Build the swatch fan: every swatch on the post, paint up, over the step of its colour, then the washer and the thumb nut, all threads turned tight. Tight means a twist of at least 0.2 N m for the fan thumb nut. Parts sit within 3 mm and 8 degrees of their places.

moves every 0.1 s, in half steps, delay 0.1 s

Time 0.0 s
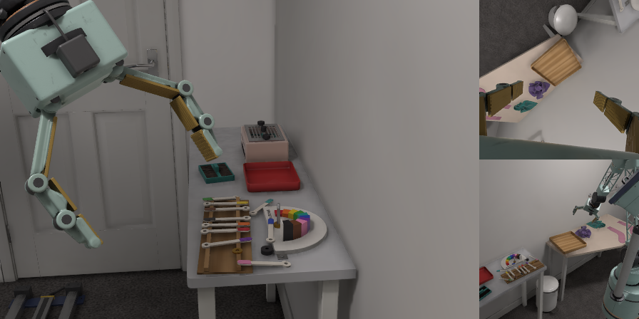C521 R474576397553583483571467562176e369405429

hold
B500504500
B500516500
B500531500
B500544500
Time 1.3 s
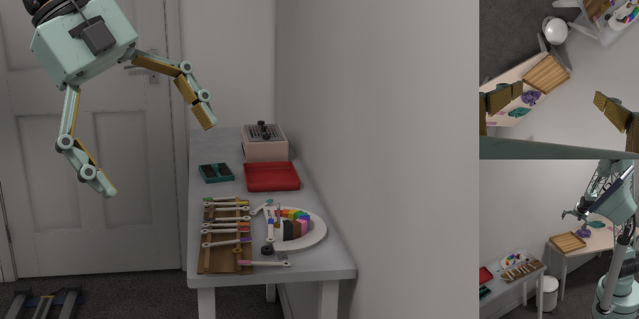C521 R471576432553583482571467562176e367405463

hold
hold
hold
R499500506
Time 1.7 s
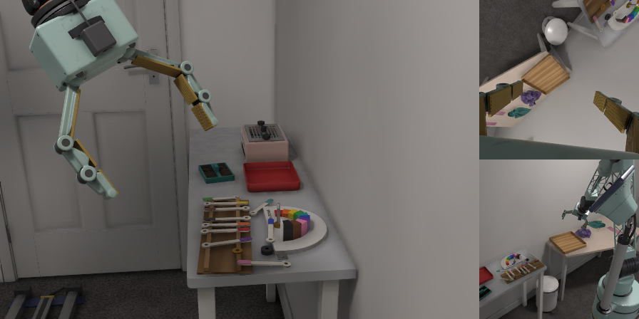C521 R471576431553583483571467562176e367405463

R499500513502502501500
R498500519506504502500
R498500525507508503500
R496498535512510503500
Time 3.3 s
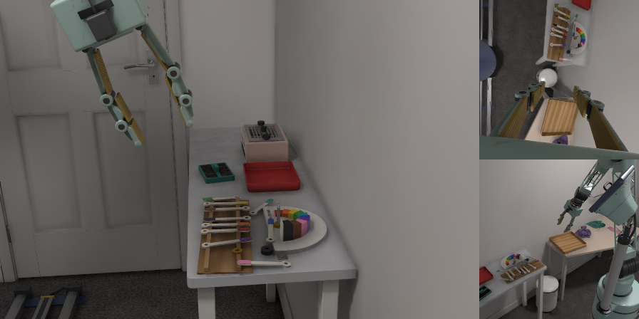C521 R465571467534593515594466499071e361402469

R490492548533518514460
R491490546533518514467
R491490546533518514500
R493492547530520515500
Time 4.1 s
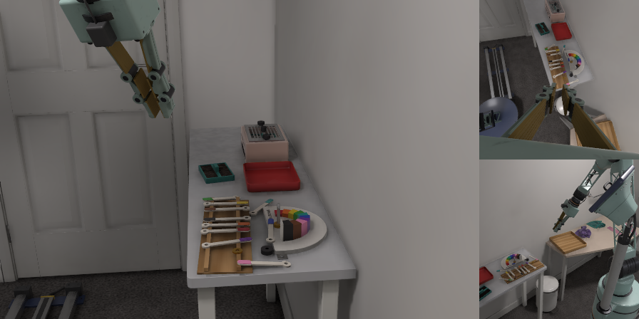C521 R462568486525588541592491463017e366404467

R504532547496526509500
R507542544489530506500
R511546546483532504500
R512548549481532498500
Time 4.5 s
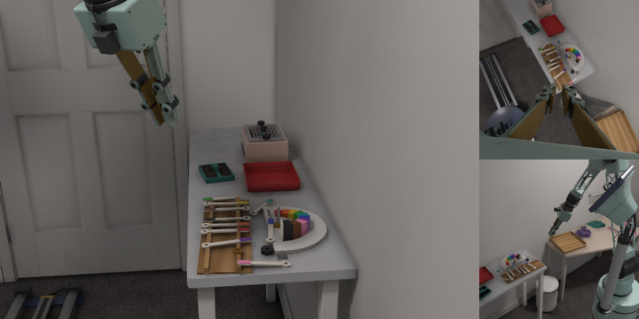C521 R463577498526591532582497443017e370405474

R515552550481532494500
R517552551483534488500
R516550548487534486500
R510536537492526488500
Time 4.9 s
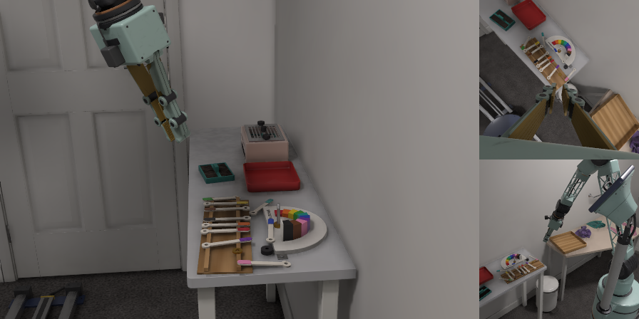C521 R467588508535593512565485425017e376408487

R508522527496516489500
R509514524498512490500
R511516524500512489500
R509520524500512489500
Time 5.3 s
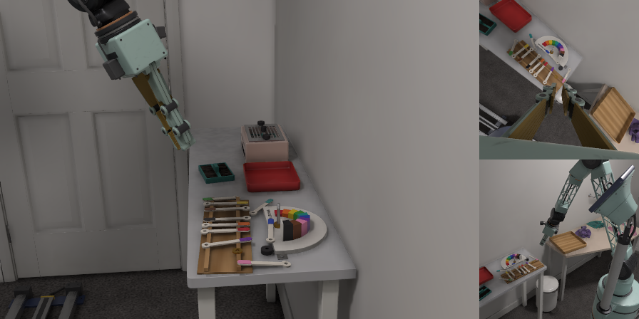C521 R468594514542590504554478418017e381412497

R512530533502518486500
R516542548502524479500
R518550555507526475500
R515550556510526472500
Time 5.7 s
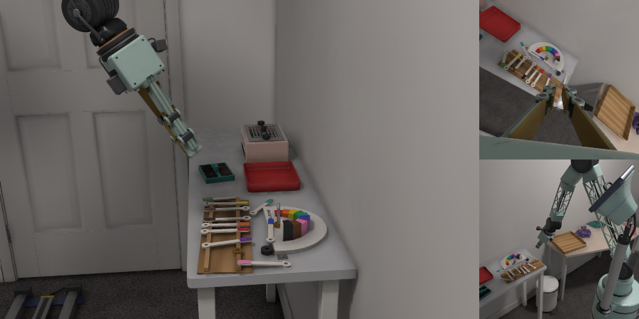C521 R472602523554584497536474411017e388417508

R517548557516522472500
R515550556518520473500
R513548551522516475500
R511548550524514475500
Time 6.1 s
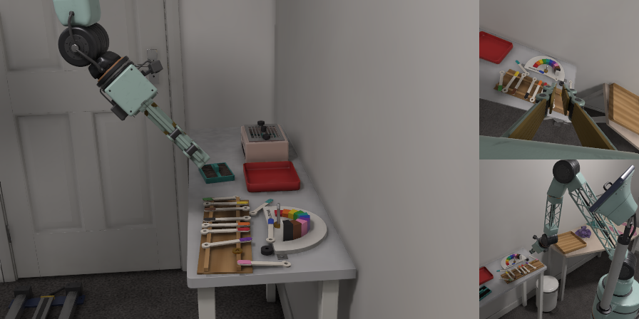C521 R475612535569573496515480403017e401432528

R508546543524510480500
R504542537521508483500
R504536526516506487500
R503530519512504492500
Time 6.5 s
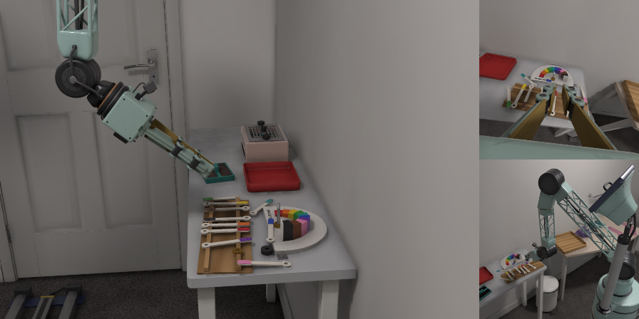C521 R476620543577564500506493400017e412448543

R502524510509502495500
R499518506
hold
R500502500501498498500
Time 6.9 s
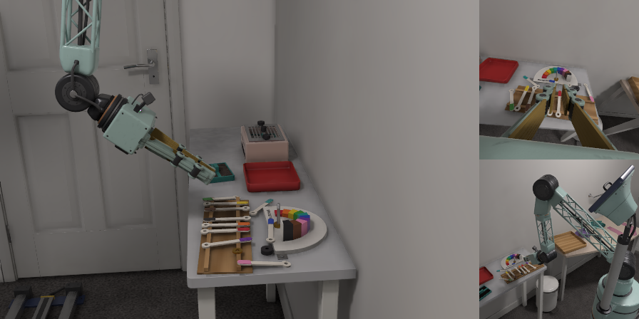C521 R477626546580560503504499400017e417457549

hold
R500502500500500500500
R500500500
hold
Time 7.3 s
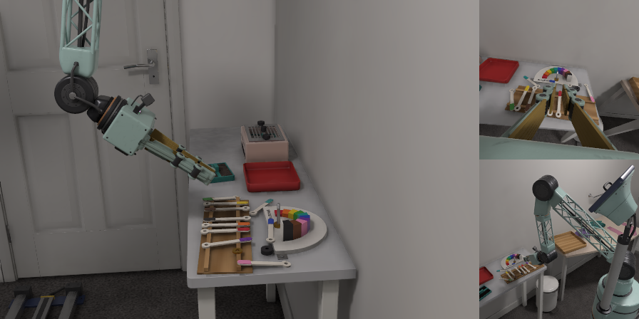C521 R477626546580560503504500400017e418458549

hold
hold
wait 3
R499514497
R498532495
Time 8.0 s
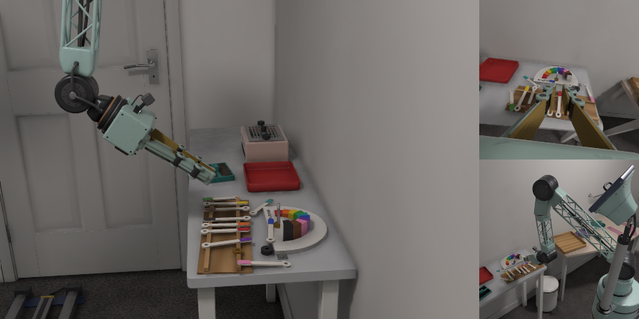C521 R477626546580560503504500400017e418458549

R499558491
R498576488
R501588487500498500500
R503586488
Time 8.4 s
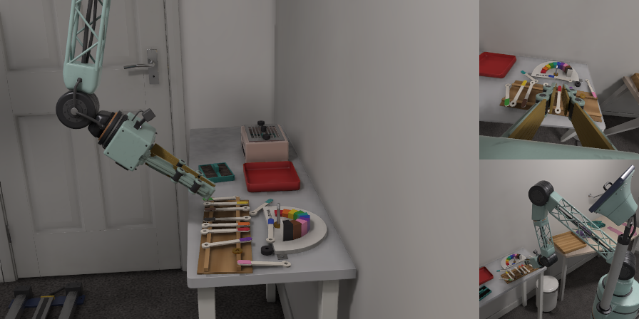C521 R477637544580560503504500400017e426470552

R504564491
R503540497
R501518498
R500506500501500503500
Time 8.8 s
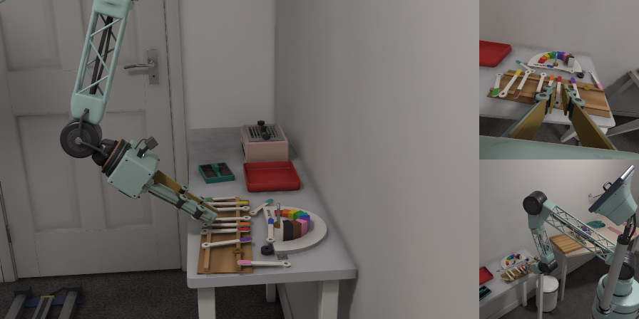C521 R477652542580560504505500400017e435487554

hold
hold
hold
hold
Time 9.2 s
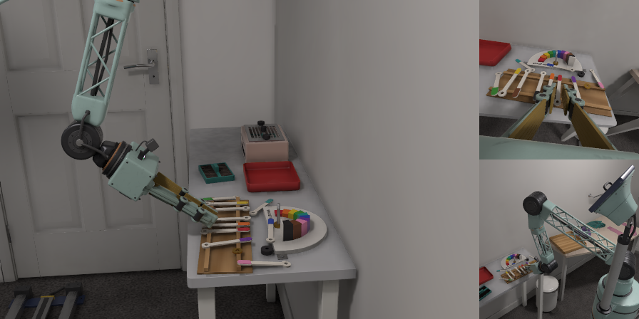C521 R477652542580560504505500400017e435487554

hold
hold
R504514500
R511528500
R511526500
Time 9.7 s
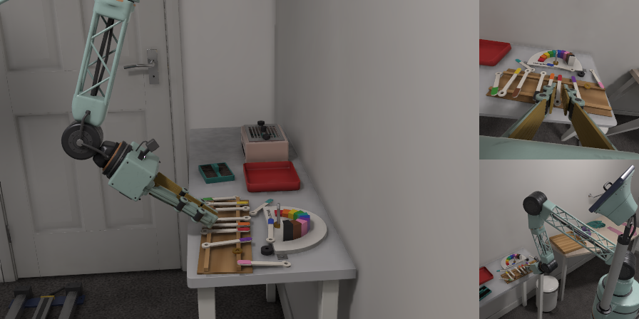C521 R477652542580560504505500400017e436488554

R504512500
R501504498
hold
hold
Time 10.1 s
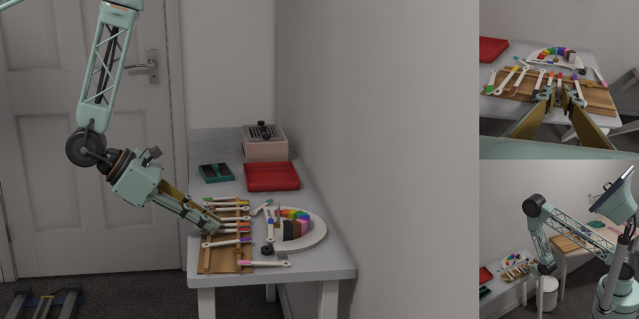C521 R479657542580560504505500400017e438492554

R500500500500500500492
hold
hold
hold
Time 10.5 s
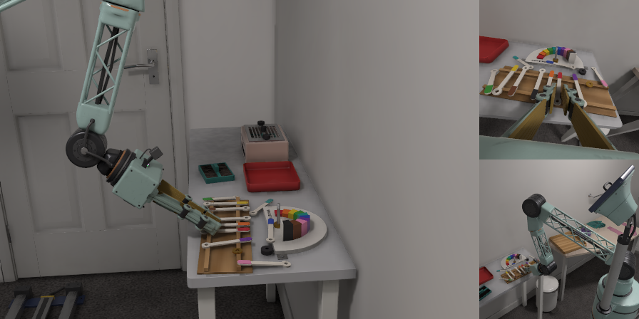C521 R479657542580560504505500400012e438492554

hold
R500500500500500500497
hold
hold
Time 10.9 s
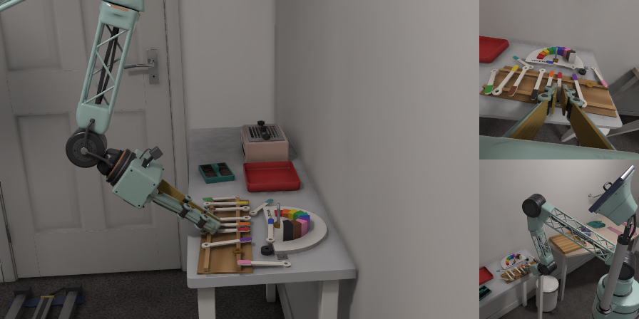C521 R479657542580560504505500400011e438492554

R502492501500496500500
R504482502501492498500
R508472501501484498500
R515466506501476498500
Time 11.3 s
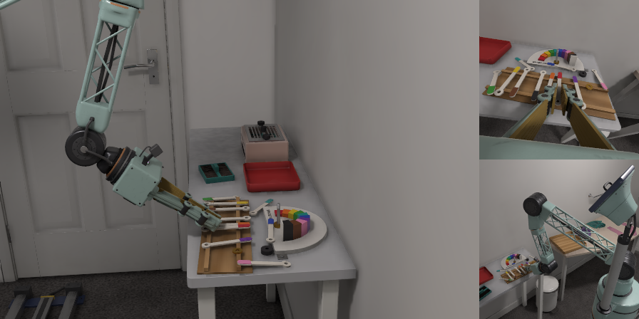C521 R480655542580560506507500400010e438490552

R522464505501468498500
R527466507503462497500
R533472510503460497500
R536474511503458497500
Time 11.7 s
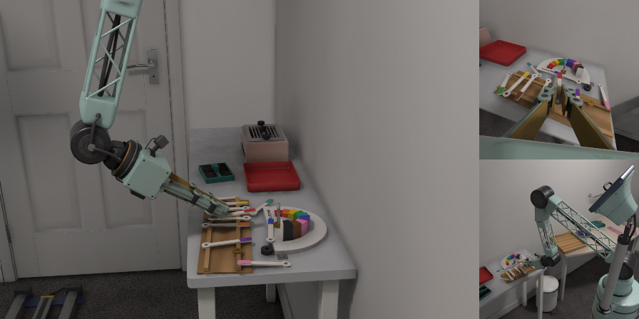C521 R485647544577559524531499405010e443483536

R538476512505458498500
R542480509505458498500
R541482511506456496500
R541482511508456497500
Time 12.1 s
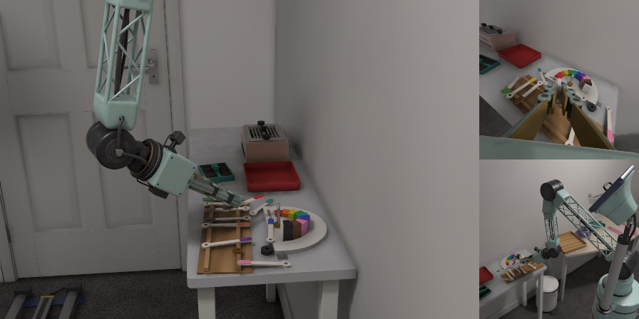C521 R492643547570557543553499415010e447478514

R544484510507458499500
R544486510505458498500
R544488508505458498500
R545490506505458498500
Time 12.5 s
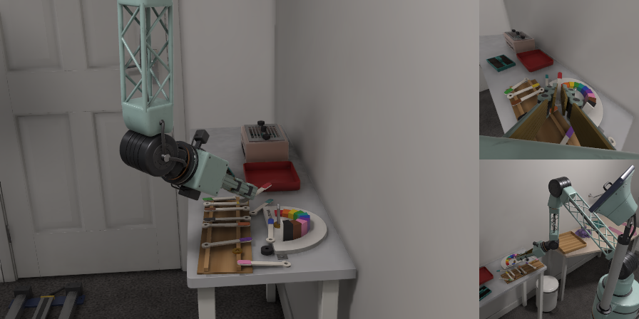C521 R501640550556554564575500434010e449476495

R543492507505458498500
R544496508503460497500
R544498508503462497500
R544502508504462500500
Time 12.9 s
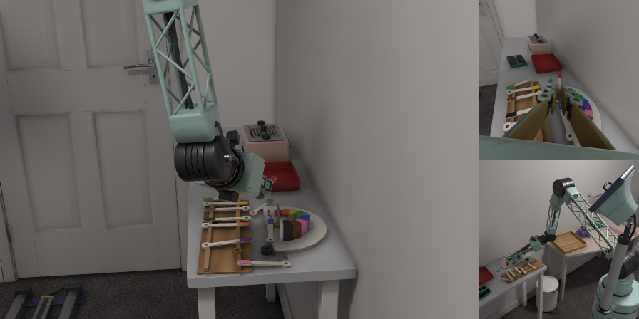C521 R511638552535551579591500460010e452480484

R539508506504466500500
R532510503503470497500
R521510502502478496500
R513510501501488498500
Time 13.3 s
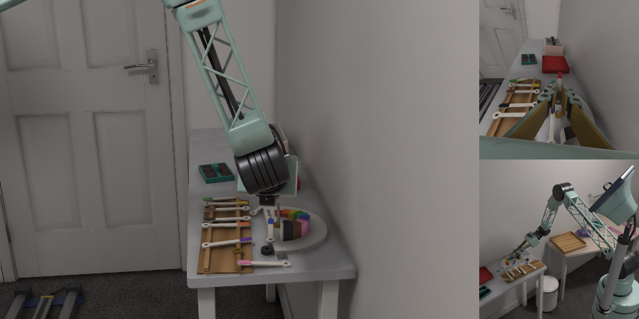C521 R520639553510549586599500488010e458491480

R504504502503496499500
R500502500
hold
hold
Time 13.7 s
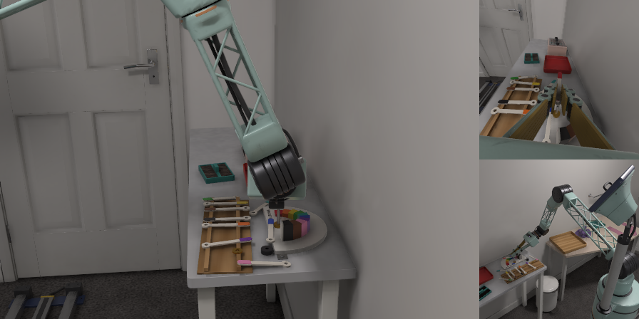C521 R521640553507548587600500492010e459495479

hold
hold
hold
R502504501500502500500
R504508500499504502500
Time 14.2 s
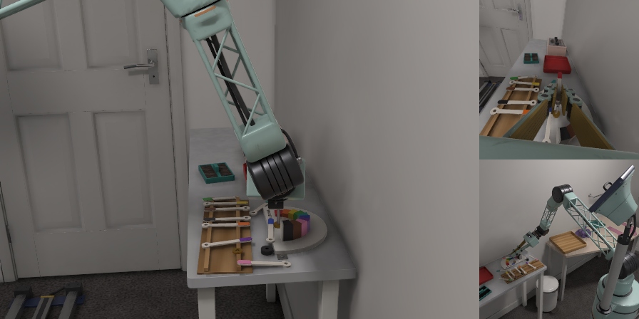C521 R521641553508548587600500491010e459495479

R504510500
R502506501498502499500
R500508500
R500508500
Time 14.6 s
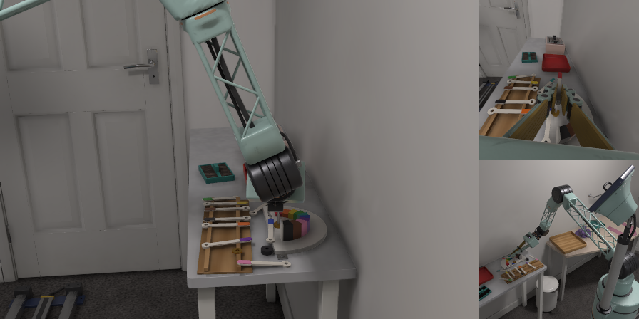C521 R521642553509549587599500489010e460496479

R501514498
R500514496
R500514496
R499514497
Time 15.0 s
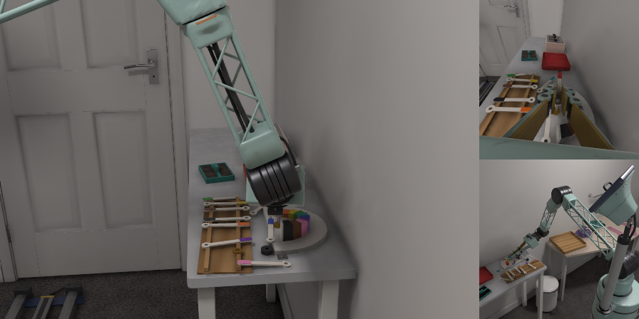C521 R521645553509549587599500490010e460498480

R499508497
hold
hold
R499514502484500502500
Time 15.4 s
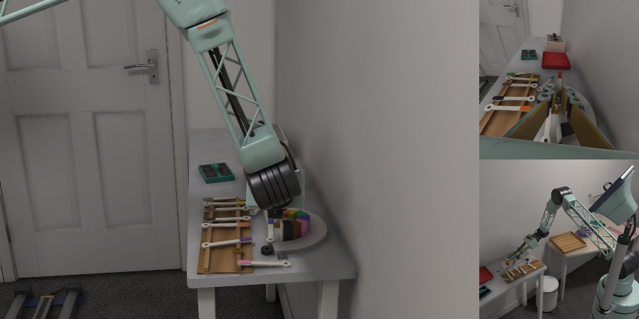C521 R521647553509549587599500489010e461500479

R499526506471500503500
R499526506478500501500
R499526502
R500528500
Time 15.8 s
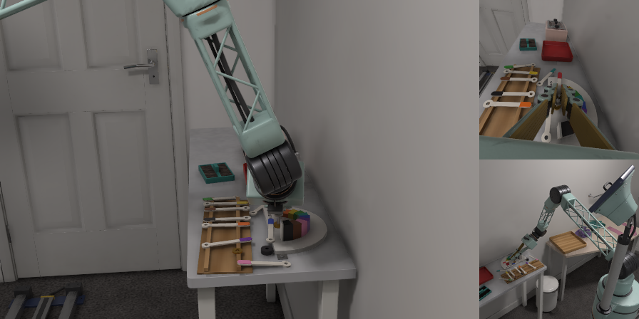C521 R521651554509560580599499490010e459496484

R500524500
R500516500
R500510500499500502506
R500504500
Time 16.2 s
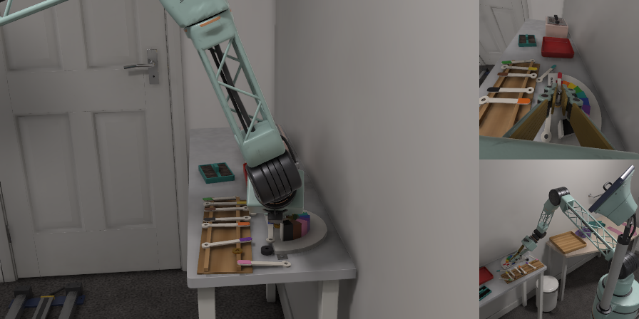C521 R521656554508560580599500490010e461500485

hold
hold
hold
hold
R499490491
